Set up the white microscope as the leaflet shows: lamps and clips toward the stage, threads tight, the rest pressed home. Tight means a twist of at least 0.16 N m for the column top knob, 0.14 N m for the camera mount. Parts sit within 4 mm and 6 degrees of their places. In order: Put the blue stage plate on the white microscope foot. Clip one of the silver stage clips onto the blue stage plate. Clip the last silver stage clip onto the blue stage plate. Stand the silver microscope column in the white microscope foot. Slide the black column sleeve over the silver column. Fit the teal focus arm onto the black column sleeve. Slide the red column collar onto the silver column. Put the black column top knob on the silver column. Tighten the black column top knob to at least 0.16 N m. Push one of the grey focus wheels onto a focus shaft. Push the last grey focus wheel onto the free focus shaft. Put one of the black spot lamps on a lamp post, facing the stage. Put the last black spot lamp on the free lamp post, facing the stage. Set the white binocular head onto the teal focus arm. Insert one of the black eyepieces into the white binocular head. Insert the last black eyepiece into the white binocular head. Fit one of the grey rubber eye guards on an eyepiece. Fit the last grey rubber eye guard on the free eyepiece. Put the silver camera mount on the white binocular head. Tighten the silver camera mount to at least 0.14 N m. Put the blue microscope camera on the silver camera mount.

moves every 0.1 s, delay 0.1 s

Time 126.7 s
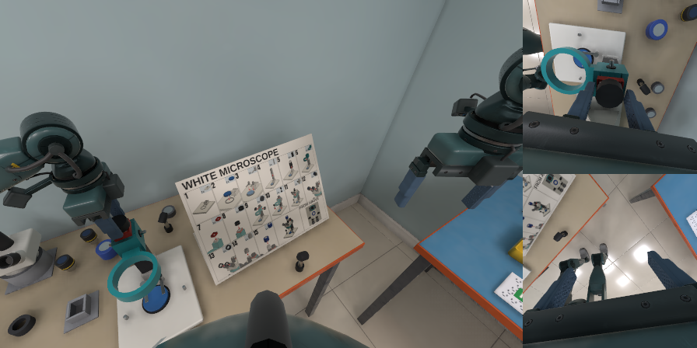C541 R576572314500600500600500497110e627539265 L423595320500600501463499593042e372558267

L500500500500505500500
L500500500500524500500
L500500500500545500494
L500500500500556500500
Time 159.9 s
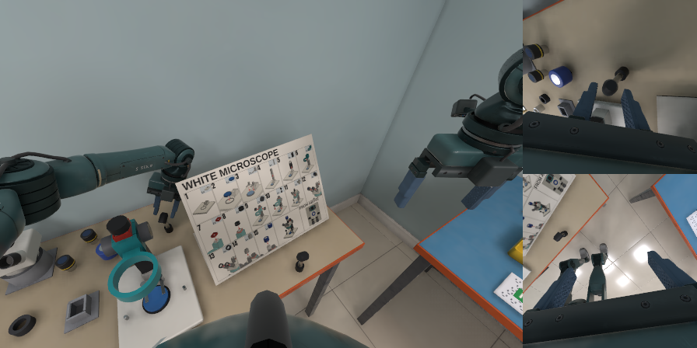C541 R576573314500600500600500497110e627540265 L424632356463590478592539504038e409555307

L496509498
hold
L500500500
L500500500500500500462
hold
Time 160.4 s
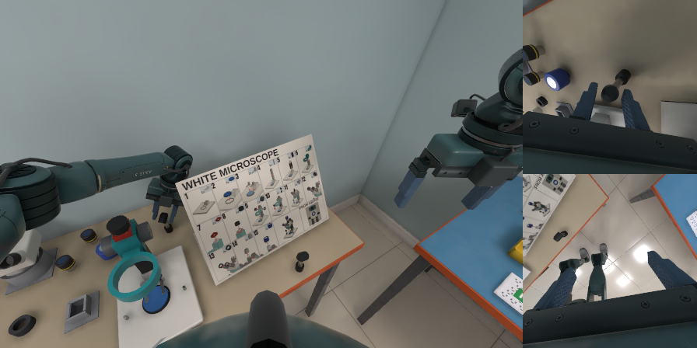C541 R576573314500600500600500497110e627540265 L423636355463590479592539504038e409557306

hold
hold
hold
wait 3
L501489500
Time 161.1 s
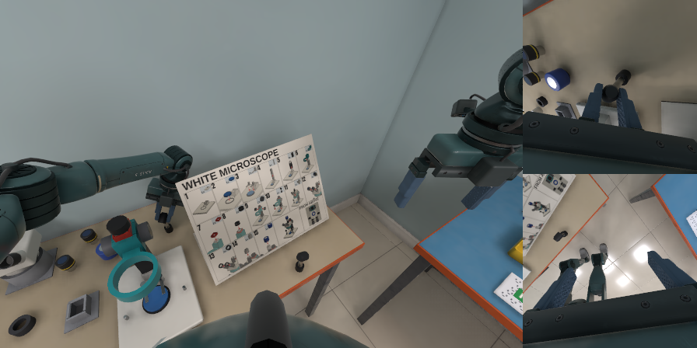C541 R576573314500600500600500497110e627540265 L423636355463590478592539504023e409557306

L501476500500501500500
L500462501500504500500
L501453501500508499500
L502445501500511499500
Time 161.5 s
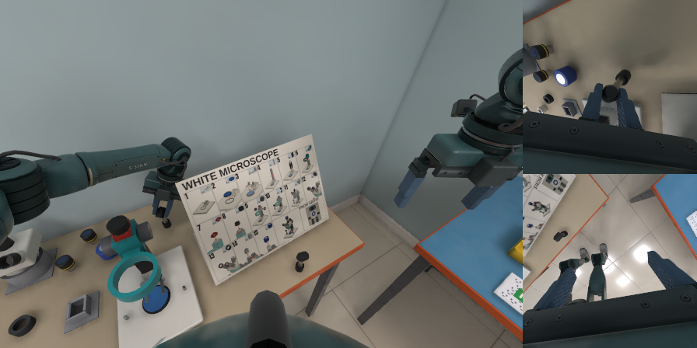C541 R576573314500600500600500497110e627540265 L423626355462590480592539502023e406553306

L503441500500513499500e486467495
L506442495500515499500
L511448487500517499500
L520465473500517499500e485479489
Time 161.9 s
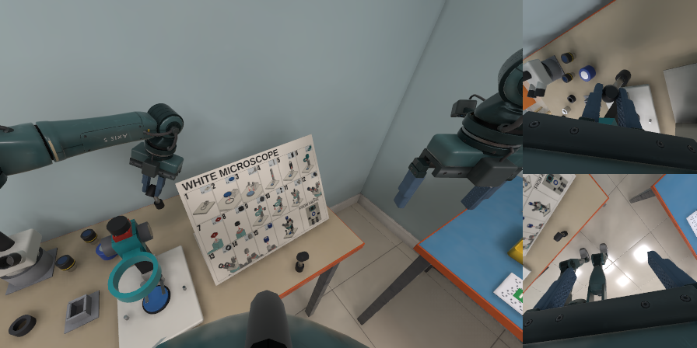C541 R576573314500600500600500497110e627540265 L424602354461591488591537484023e399540303

L528483460500516500500e489482491
L531499453499515501500e493489494
L532509451499515501500e499498499
L531516452499515501500e503503503
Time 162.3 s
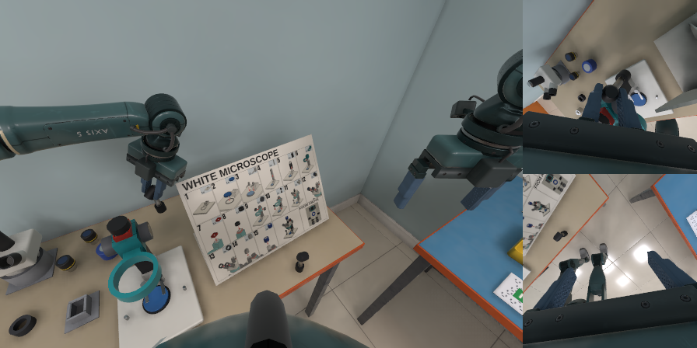C541 R576573314500600500600500497110e627540265 L435593339459591499585538462023e394532300

L530521452499514501500e511499508
L530523453499514502500e518500513
L528524455500513502500e524506516
L519528464500511501500
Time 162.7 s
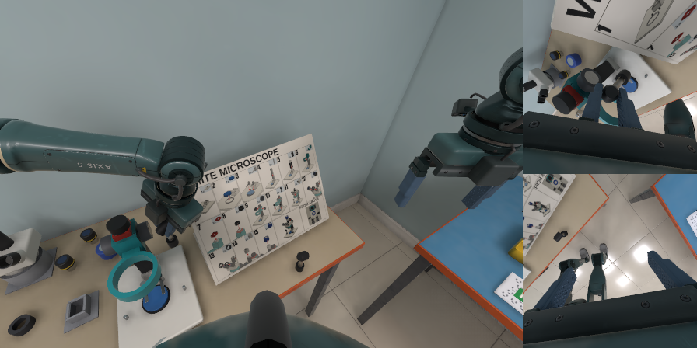C541 R576572314500600500600500497110e627540265 L447600319457590508573540445023e399532303

L509531475499508500500
L498534488499505500500
L490533498
L490529502
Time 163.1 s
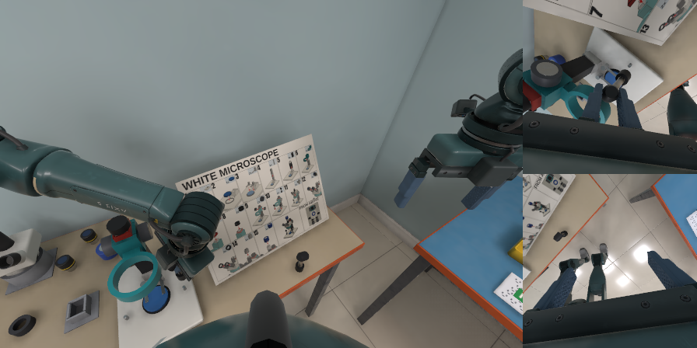C541 R576573314500600500600500497110e627540265 L452611307457590513565540436023e404539306

L493524502
L497514501
L499505500
hold
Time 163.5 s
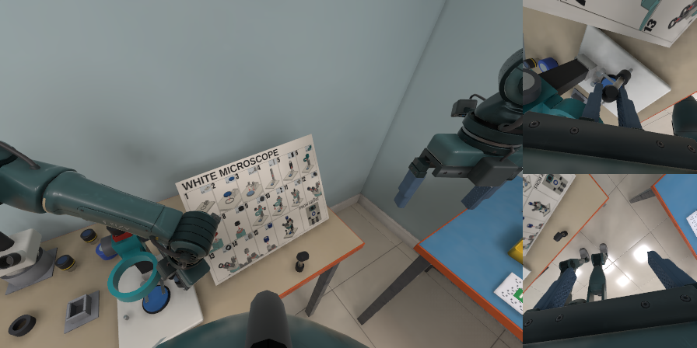C541 R576573314500600500600500497110e627540265 L448623308457589513565540436023e403545305

hold
L500501500
L501503500
L501505499
L501506499
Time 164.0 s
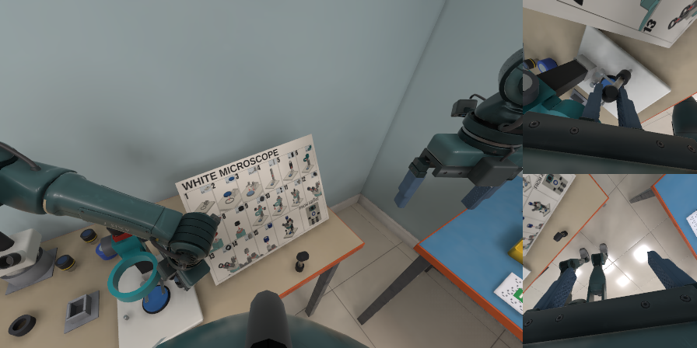C541 R576573314500600500600500497110e627540265 L449624308458590513565540436023e403545305

L500506499
L500505499499500499500
L500505499
L500506500500500500500
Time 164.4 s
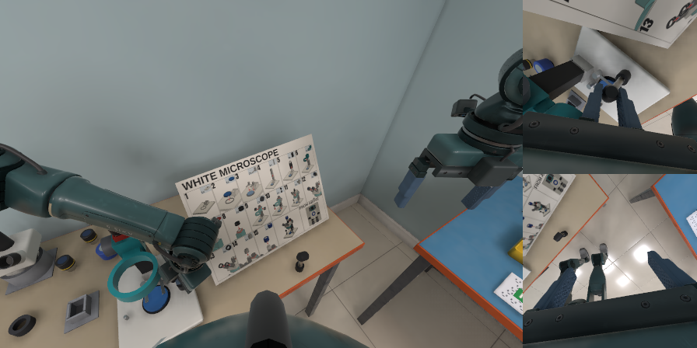C541 R576573314500600500600500497110e627540265 L449627308458590513565540435023e403547305

L500506500
L500506500
L500505500
L500506500
